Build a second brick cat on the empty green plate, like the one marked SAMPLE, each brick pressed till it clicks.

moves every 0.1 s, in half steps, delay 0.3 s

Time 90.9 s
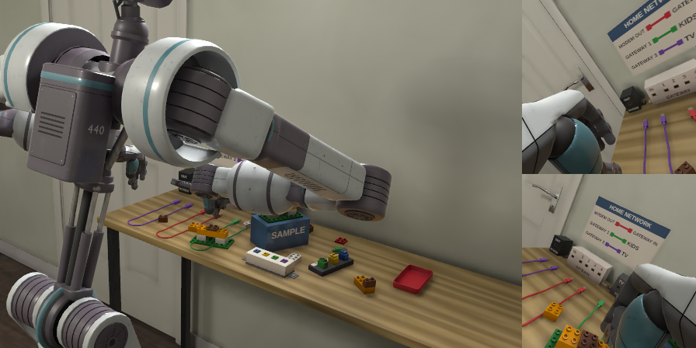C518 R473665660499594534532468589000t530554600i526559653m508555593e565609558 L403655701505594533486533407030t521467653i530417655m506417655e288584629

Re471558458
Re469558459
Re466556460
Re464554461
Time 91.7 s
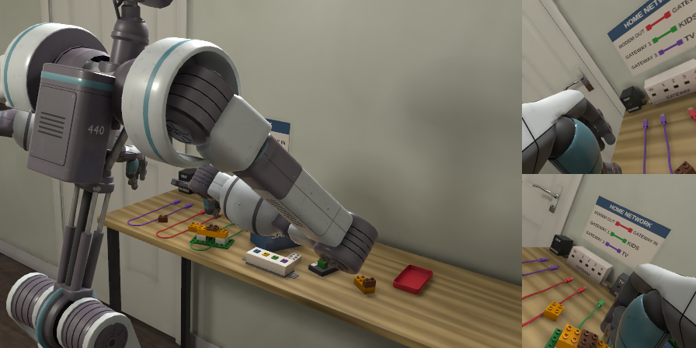C518 R473665660499594534532468589000t530554600i526559653m508555593e554633542 L403655701505594533486533407030t521467653i530417655m506417655e288584629

Re452546464
R501502498
Re487512490
hold
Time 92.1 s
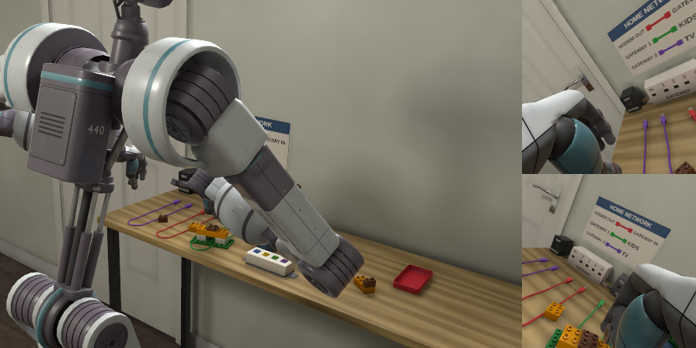C518 R473666660499594534532468589000t530554600i526559653m508555593e545643534 L403655701505594533486533407030t521467653i530417655m506417655e288584629

hold
hold
hold
R500500500t500501503i499506502
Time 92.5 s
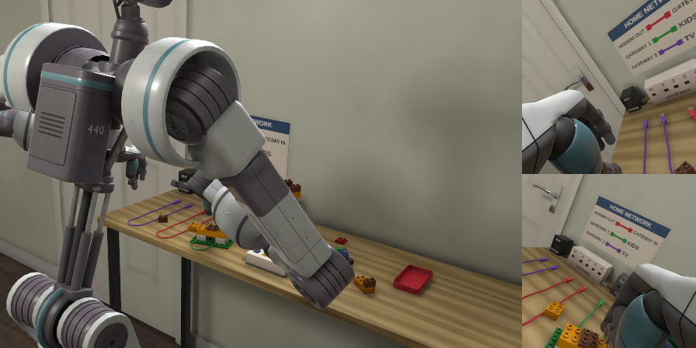C518 R473666659499594534533468589000t530554600i526559653m508555593e541647531 L403655701505594533486533407030t521467653i530417655m506417655e288584629

Rt499499521i497524505
Rt496477547i496545505
Rt493442548i497553500
Rt493437528i498547495
Rt497461506i499529494
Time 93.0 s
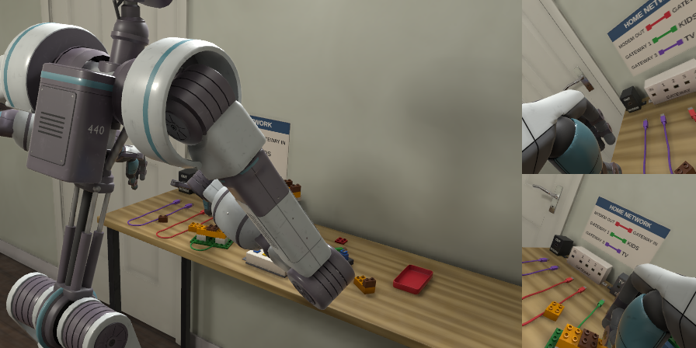C518 R473666659499594535533468589000t529554614i524574657m508555593e541647531 L403655701505594533486533407030t521467653i530417655m506417655e288584629

Rt499483497
Rt500493498
hold
hold
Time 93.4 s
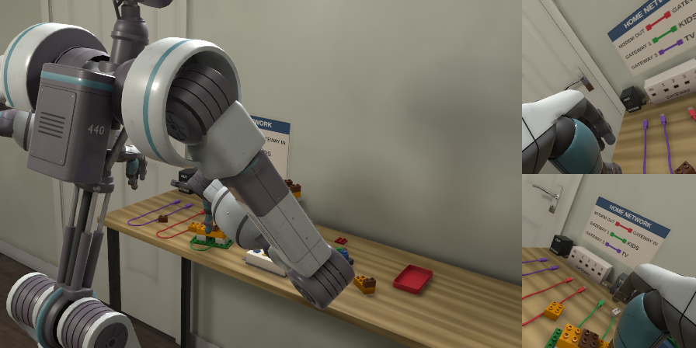C518 R473666660499594535533468589078t522492654i521627654m508555593e541647531 L403655701505594533486533407030t521467653i530417655m506417655e288584629

hold
Rt500499500
R504494501t500508501i500497501
R514480502499496497500t500512502i500494502
R526460504499490496500t500513501i500491502
R542440507497486495500t500511500i500490501
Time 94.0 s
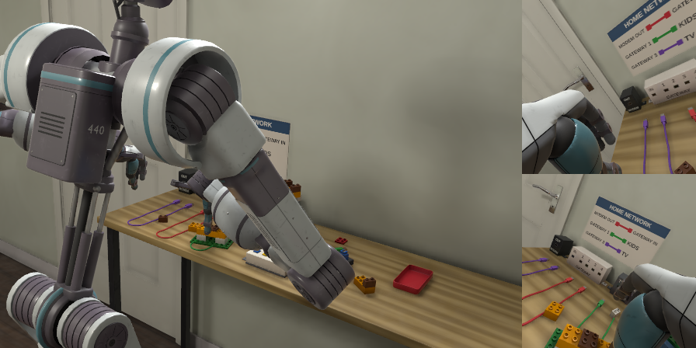C518 R473666659499594535533468589085t522486652i521630653m508555593e541647531 L403655701505594533486533407030t521467653i530417655m506417655e288584629

R553424506496484492500t500510500i500490500e567440514
R560412508496482492500t500510500i500491500e577426516
R565408508497480491500t500509498i500490500e578418512
R565406508497478491500t501510491i500490498e575416509
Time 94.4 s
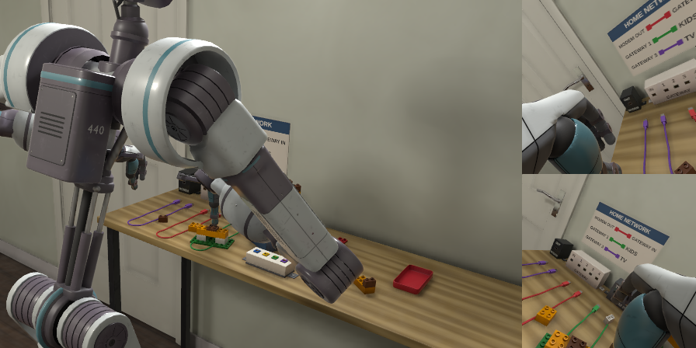C518 R478658660500594534527467591065t522501654i521619655m508555593e547642533 L403655701505594533486533407030t521467653i530417655m506417655e288584629

R567408508497478491500t502511484i500490493e572412504
R574414511497476491500t502509483i501491488
R584426512495472490500t501504490i503491484
R595444513493470489500t500504495i503492488
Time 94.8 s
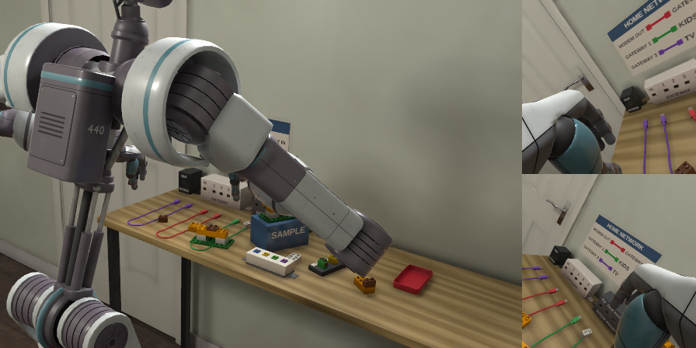C518 R491640662502595532511468594045t522515651i521606654m508555593e562626535 L403655701505594533486533407030t521467653i530417655m506417655e288584629

R603462513493468489500t500505498i499501503m500500499
R609478513493466487500t500500499i499503503
R611492514493464487500t500501499i501497496
R611506514493464487500i501497493
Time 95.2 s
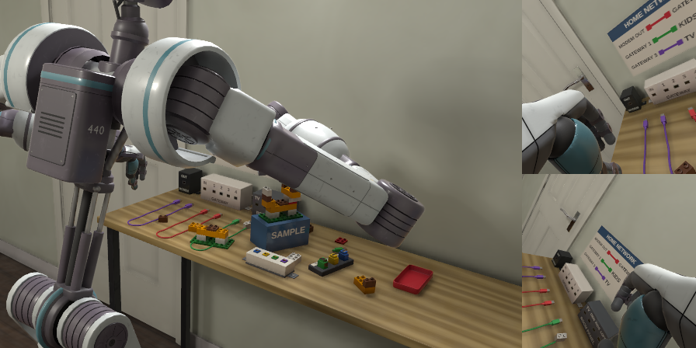C518 R507625664504596529490471595029t524524635i524592637m508555593e576607533 L403655701505594533486533407030t521467653i530417655m506417655e288584629

R607520512493466489500i501497496
R601540513493468489500t500501500i500501500
R591560511493470489500i500498499
R577578509495474490500
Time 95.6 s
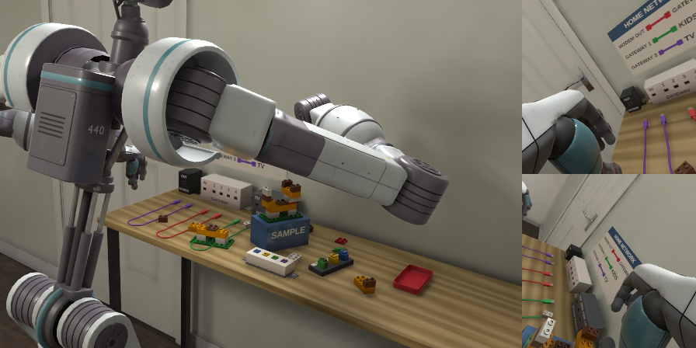C518 R530623666507596526464478591026t524526633i524591636m508555593e584592526 L403655701505594533486533407030t521467653i530417655m506417655e288584629

R565590508496478492500e493516510
R556600507496482492500e490522513
R555598507496482492500
R551600505496482492500
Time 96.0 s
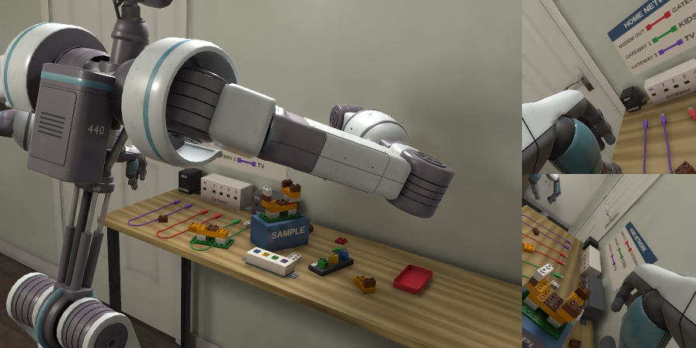C518 R549634669508597523444485582025t524527633i525590635m508555593e585590526 L403655701505594533486533407030t521467653i530417655m506417655e288584629

R551598505496484492500
R551594505495484494500
R547586504495486494500
R539572504495488494500e484520531
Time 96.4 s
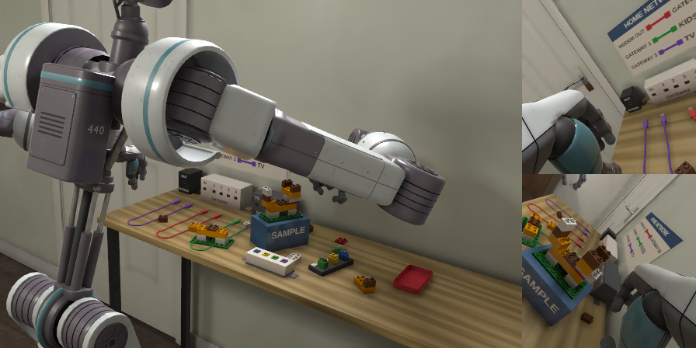C518 R561654670510597522433490573024t524527633i525589635m508555593e582596529 L403655701505594533486533407030t521467653i530417655m506417655e288584629

R528556505497490495500e488512526
R522538503499494496500
R512524502499496497500
R506512500
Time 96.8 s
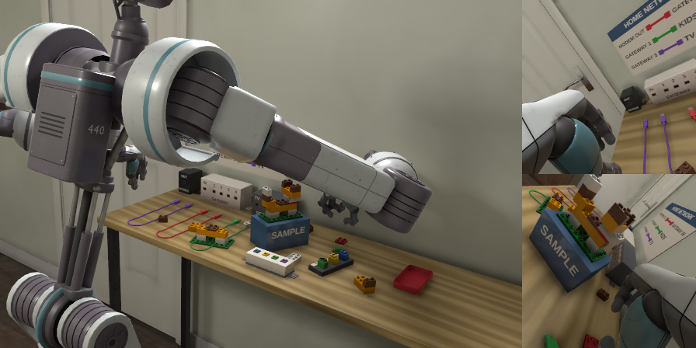C518 R570672671511597520425495566024t524527633i525589635m508555593e578602536 L403655701505594533486533407030t521467653i530417655m506417655e288584629

hold
hold
hold
hold
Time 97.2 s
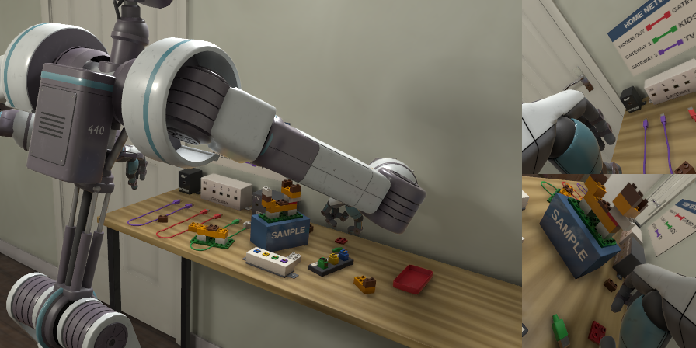C518 R573678672511597519423496563024t524527633i525589635m508555593e576604539 L403655701505594533486533407030t521467653i530417655m506417655e288584629

hold
R502498501
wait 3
R501508504495500503500
R501516509490500505500
